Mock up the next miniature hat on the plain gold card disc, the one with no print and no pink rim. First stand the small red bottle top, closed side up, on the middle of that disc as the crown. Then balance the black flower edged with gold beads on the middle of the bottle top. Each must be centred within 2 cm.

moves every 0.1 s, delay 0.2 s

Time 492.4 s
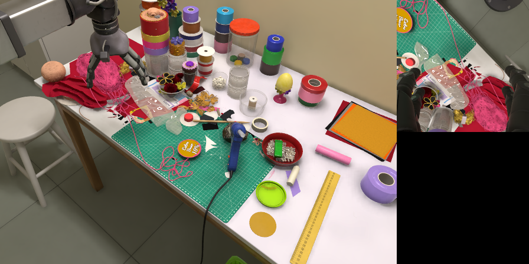C548 R446634422500600500400500491126t518426647i518574647m482574647r482426647e431572402

hold
R500500501501504500500t500506500i500494500m500494500r500506500
R501500501502511499500t500512500i500489500m500489500r500511500
R502500502503520498500t500511500i500489500m500489500r500511500
R503500504504530497500t500509499i500490499m500490499r500510499
R504499505506536497500t500506500i500489500m500489500r500511500
R505499505507537498500t500505500i500489500m500489500r500511500
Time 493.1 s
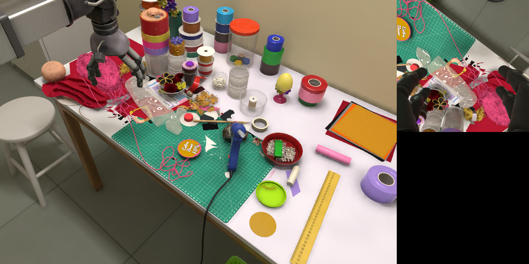C548 R447633424503600504402502519105t518439647i518560647m482560647r482440647e430572401

R506498505508538498500t500505500i500488500m500488500r500512500
R507498506508538498500t500507500i500489500m500489500r500511500
R507498505508537499500t500508500i500489500m500489500r500511500
R508497505509537499500t500508500i500488500m500488500r500512500
R509497505510537499500t500509500i500490500m500490500r500510500
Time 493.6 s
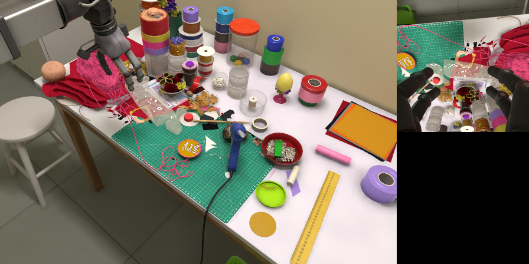C548 R450633426511599511432499573081t518448647i518545647m482545647r482455647e428572399

R509496505511536499500t500509500i500495500m500495500r500505500
R511496505512537499500t500509500i500497500m500497500r500503500
R511495504512537500500t500501500i500498500m500498500r500502500
R512494504513537500500t500506499i500487498m500487498r500513498
R513494504514536500500t500503500i500499500m500499500r500501500
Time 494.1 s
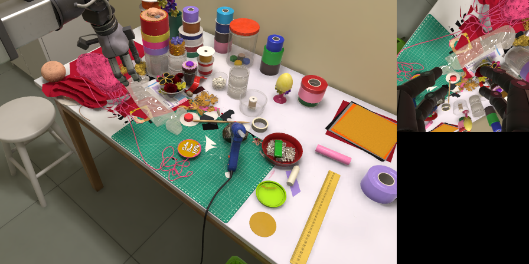C548 R456631429524595519498481598056t518462647i518534647m482534647r482466647e426572397

R514494504515536500500t500505500
R514493504515536500500
R515492503516535499500
R515492502517534499500
R516491502518535500500
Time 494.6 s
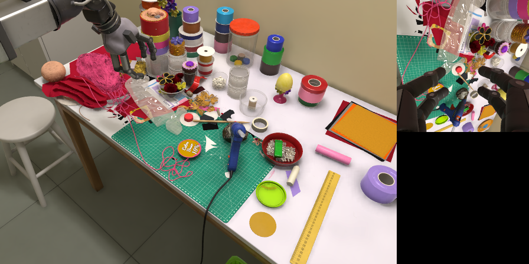C548 R464627432539589523556457571050t518467647i518532647m482532647r482468647e426572397

R516490502519534500500
R516489502520533499500
R516489501521533499500
R517488500522532499500
R517488500522531498500
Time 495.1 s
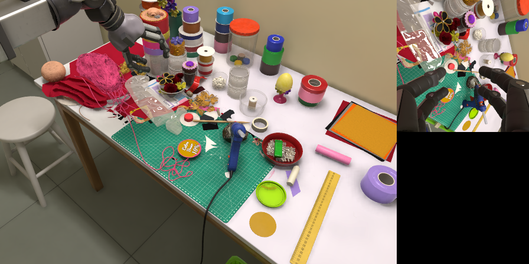C548 R473621432554580524581443508050t518467647i518533647m482533647r482467647e425572397

R517487499523531498500
R517486500524530498500
R518484499525530498500
R518484498526529497500
R517483497527528496500
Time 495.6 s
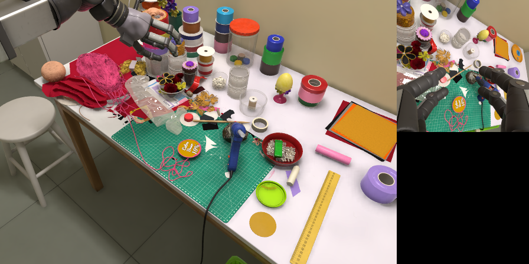C548 R482615432568570522568449448050t518467647i518533647m482533647r482467647e425572398

R516483497528527495500
R515482497527525495500
R514484497525522495500
R511487497520517496500
R508490498515512497500
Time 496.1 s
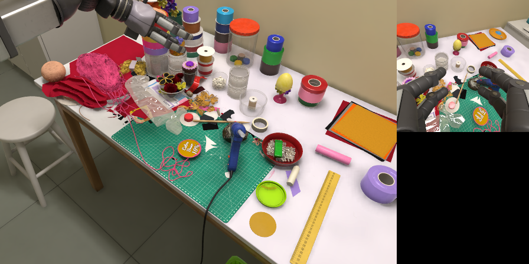C548 R491606430582555515529482406050t518467647i518533647m482533647r482467647e426572400

R504494499508506498500
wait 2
R500499500500500500500
R500501500
R500505500e500504500
R500509500e500510500
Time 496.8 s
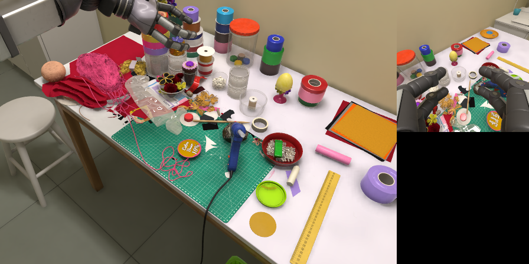C548 R494602430586549512514500401050t518467647i518533647m482533647r482467647e426572401

R500514500e500515500
R500519500e500518500
R500523500e501521500
R500527500e501523501
R500529500e502523501
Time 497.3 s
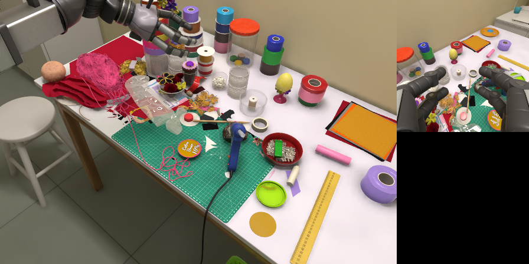C548 R494608430586549512514500401050t518467647i518533647m482533647r482467647e426578401

R500527500e502522501
R500526500e501522501
R500525500e500522500
R500525500e500522500
R500525500e500523500
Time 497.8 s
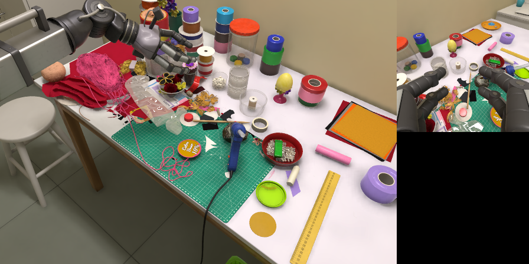C548 R494621430585550512514500401050t518467647i518533647m482533647r482467647e427590401

R500527500e501523501
R500527500e501523501
R500526500e501522501
R500525500e500523501
R500525500e500522501
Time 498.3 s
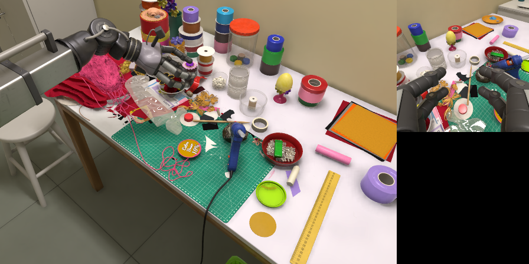C548 R494634430585551512514500401050t518467647i518533647m482533647r482467647e427603401

R500525500e500522501
R500526500e500522501
R500525500e500523501
R500524500e500522500
R500525500e500522501
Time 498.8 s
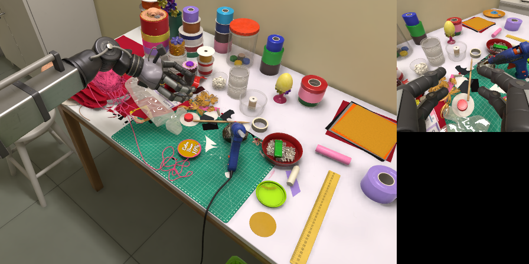C548 R494648430585551512514500401050t518467647i518533647m482533647r482467647e427618401

R500525500e500522501
R500525500e500522501
R500524500e500522501
R500522500e499522500
R500518500e499521500
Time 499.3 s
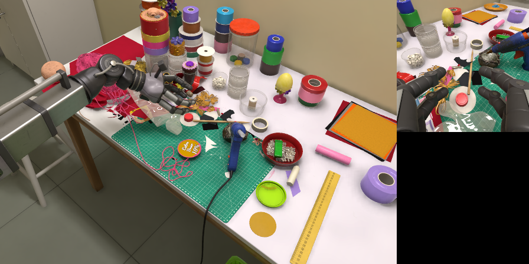C548 R494659429586550512514500401050t518467647i518533647m482533647r482467647e427628401

R500513500e499515500
R500507500e500508500
hold
hold
R504501502
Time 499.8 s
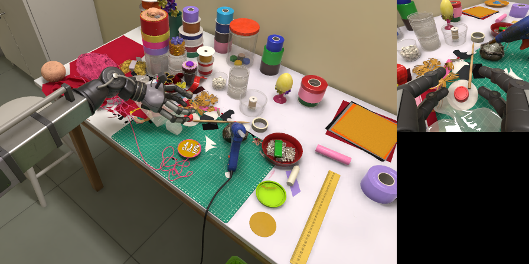C548 R494667430586549512514500401050t518467647i518533647m482533647r482467647e426637401

R507503504500500502500
R507508504500500504500
R504512502499500507500t500503500i500497500m500497500r500503500
R503513500499500507500i500496499m500496499r500504499
R502511500499500506500t500506499i500491498m500491498r500509498
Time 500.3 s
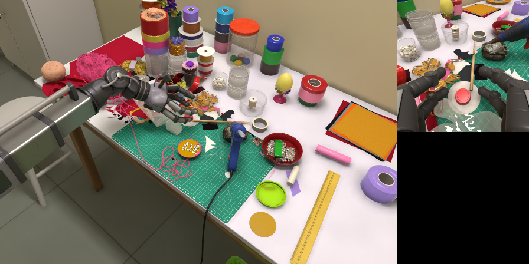C548 R496669431584553512514500401050t518467647i518533647m482533647r482467647e430637403

R501508500499500505500t500501500i500499500m500499500r500501500
R500506500t500504499i500495499m500495499r500505499
R500503500500500502500t500499501i500502501m500502501r500498501
hold
Ri500503501m500503501r500497501
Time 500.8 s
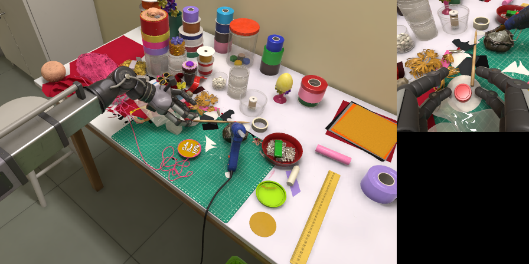C548 R496674431579560511514500401039t518472646i518527646m482527646r482473646e433637404

Rt500503500i500498500m500498500r500502500
Rt500506500i500495500m500495500r500505500
Rt500506500
Rt500506500i500495500m500495500r500505500
Rt500502500i500499500m500499500r500501500
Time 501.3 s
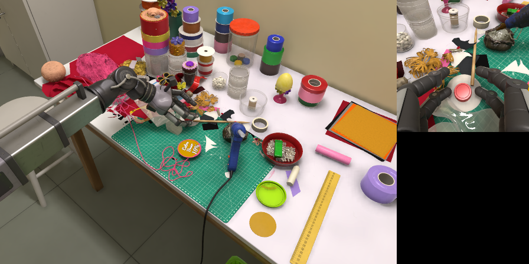C548 R496674431579560511514500401036t518474647i518526647m482526647r482474647e433637404

Rt500505498i500493498m500493498r500507498
Rt500508497i500488496m500488496r500512496
Rt500509497i500488496m500487496r500513496
hold
Rt500494502i500507503m500499501r500501501
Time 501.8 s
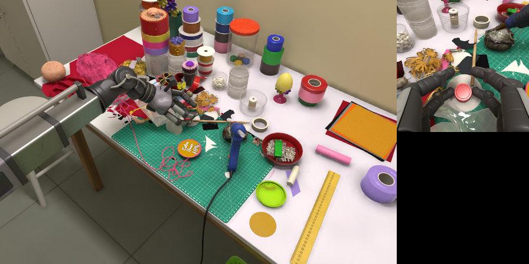C548 R496674431579560512514500401014t518484645i518515644m482521646r482479646e433637404

Ri500509504
hold
Rt500498501m500497500
R500496500r500503500e500496501
R500489500m500496499e500489501
